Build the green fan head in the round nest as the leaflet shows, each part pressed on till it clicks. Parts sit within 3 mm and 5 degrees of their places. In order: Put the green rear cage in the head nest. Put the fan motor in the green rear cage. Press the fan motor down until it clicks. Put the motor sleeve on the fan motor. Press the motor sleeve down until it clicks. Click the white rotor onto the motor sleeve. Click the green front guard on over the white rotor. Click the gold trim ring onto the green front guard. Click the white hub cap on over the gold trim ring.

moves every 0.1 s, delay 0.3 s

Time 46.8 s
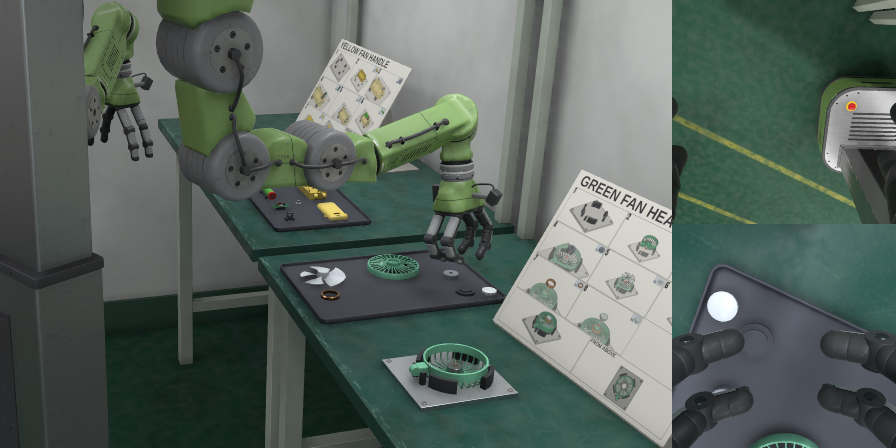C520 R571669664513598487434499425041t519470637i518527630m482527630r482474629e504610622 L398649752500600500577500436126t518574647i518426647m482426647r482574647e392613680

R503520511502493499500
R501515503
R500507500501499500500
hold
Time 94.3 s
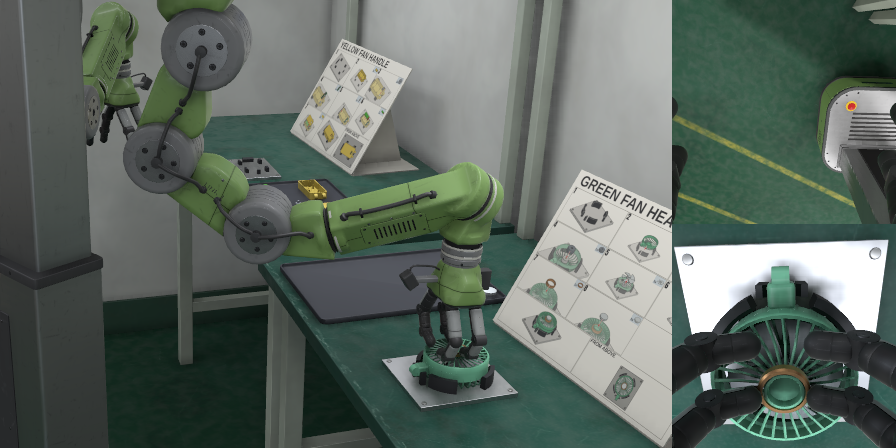C520 R556676586495600498466500594023t519480631i518519631m482521630r482478630e484629589 L398649752500600500577500436126t518574647i518426647m482426647r482574647e392613680

Rm500485496
R495513499m500484497r500517496
Rr500518497
hold
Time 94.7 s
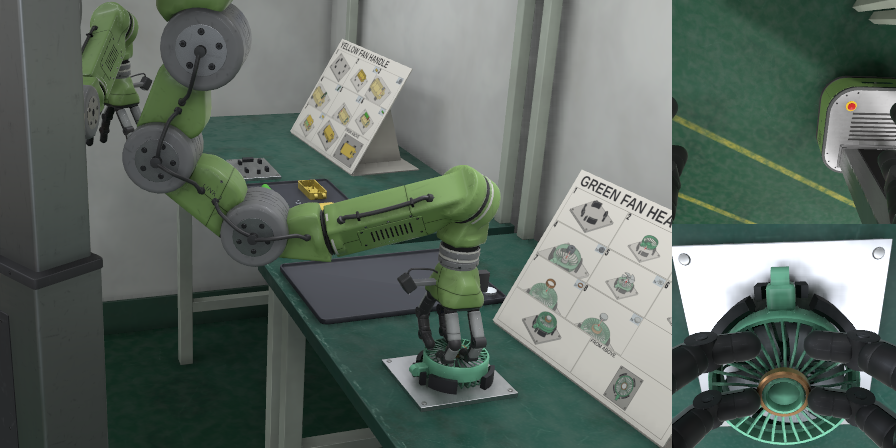C520 R556677586496600498466501594023t519480631i518519631m482522628r482478628e483630589 L398650752500600500577500436126t518574647i518426647m482426647r482574647e392613680

Rm500483498r500519497
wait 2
R496509499m500482497r500520496
R498504499
R499500499
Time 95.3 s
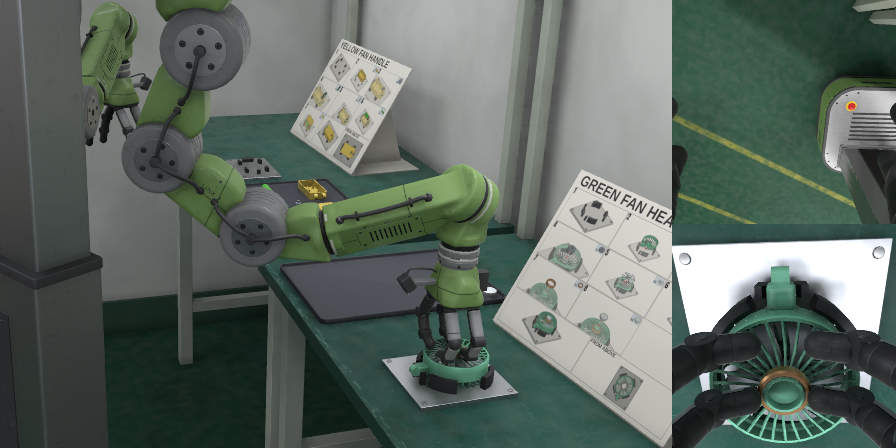C520 R556677586497600498466501594023t519480631i518519631m482522630r482478630e483630589 L398650752500600500577500436126t518574647i518426647m482426647r482574647e392613680

R500497499m500482494r500520493
R500498500
R499499500m500481491r500519490
Rm500481490r500519489
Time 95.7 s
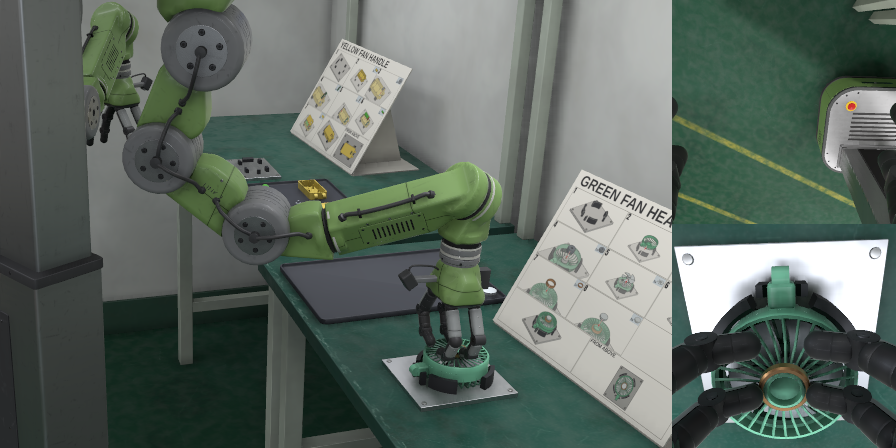C520 R556676586495600498466500594023t519480631i518519631m482521633r482479633e484629589 L398650752500600500577500436126t518574647i518426647m482426647r482574647e392613680

R499499499m500481489
Rm500481488r500519488
Rm500481487r500518487
R499502499m500481486r500518486
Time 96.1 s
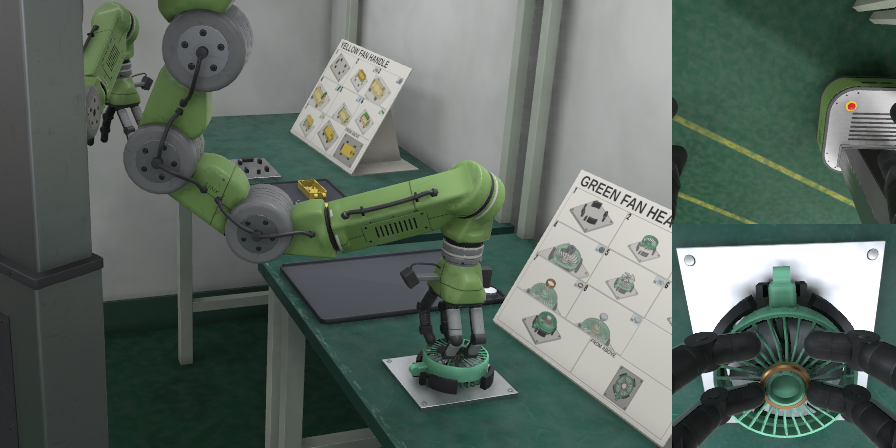C520 R556675586494600498466500594023t519480631i518519631m482521634r482480634e485628589 L398649752500600500577500436126t518574647i518426647m482426647r482574647e392613680

R499505500t500498500i500502500m500482487r500517487
R500506500t500493500i500508500m500488488r500511488
R500506500t500488500i500513500m500494491r500505491
Rm500496492r500504492
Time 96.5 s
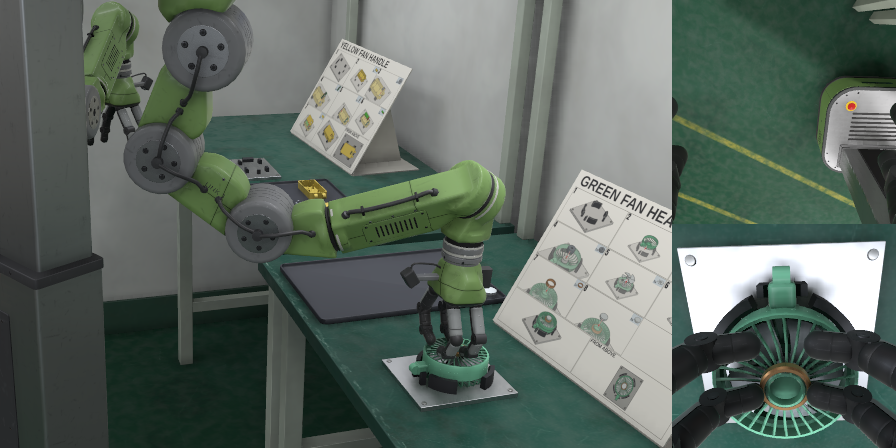C520 R556676586494600498466500594023t519480631i518519631m482522632r482479632e485628589 L398649752500600500577500436126t518574647i518426647m482426647r482574647e392613680

Rm500498495r500502495
Rm500499497r500501497
R499500499t500498501i500503501m500501499r500499499
Rt499498501i500503501m500503501r500498501
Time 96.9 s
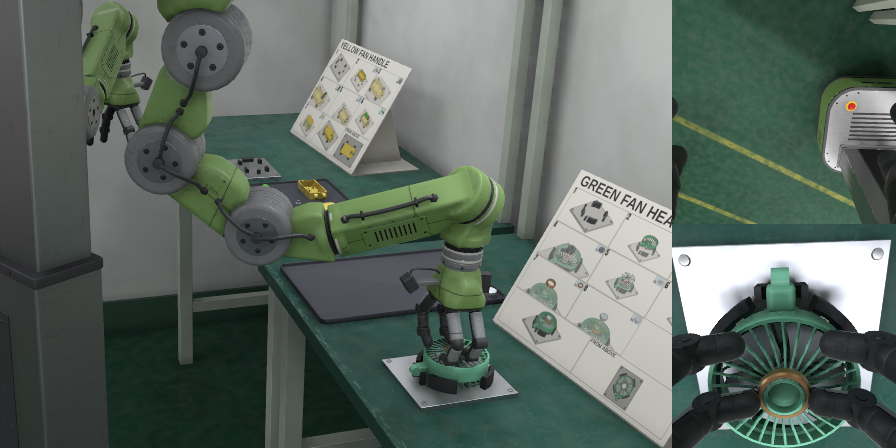C520 R556677586494600498466500594043t519470630i518529630m482522626r482477626e485629589 L398649752500600500577500436126t518574647i518426647m482426647r482574647e392613680

Ri500503501m500504503r500496503
Ri500503501m500507505r500493505
Rm500507505r500493505
Rt500499500
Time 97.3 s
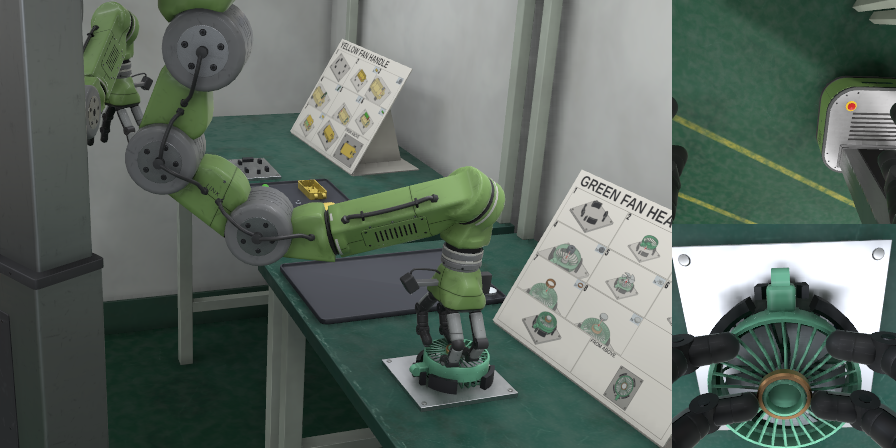C520 R556677586494600498466500594047t518468631i518531630m482525626r482476626e485629589 L398649752500600500577500436126t518574647i518426647m482426647r482574647e392613680

R499499500m500505502r500496502
R499492500t501501500i500499500m500505502r500495502
R500482501m500505502
R500473510m500501501r500499501
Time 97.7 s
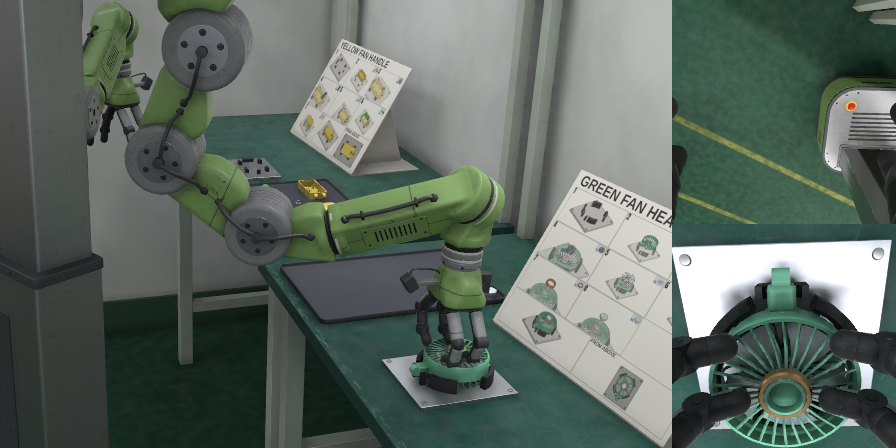C520 R556677586494600498466500594050t518467631i518534631m482529630r482471630e485629589 L398649752500600500577500436126t518574647i518426647m482426647r482574647e392613680

R500471522t500502500i500497500m500498500r500502500
R500478536t500502500i500495499m500495499r500505499
R502489545t500501500i500498500m500498500r500502500
R504496548t500502499i500496498m500496498r500504498
